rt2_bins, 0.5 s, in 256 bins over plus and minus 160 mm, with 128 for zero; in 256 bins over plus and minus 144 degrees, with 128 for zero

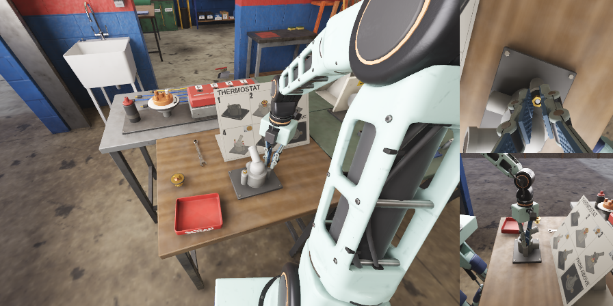R 454 -23 959, 0 -1 -100, -63 -78 1, 12. Base. Camera 2 133 1459, 71 -1 -71, -2 -100 0

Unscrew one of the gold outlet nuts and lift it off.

0 129 130 128 128 128 147 204 128 128 128
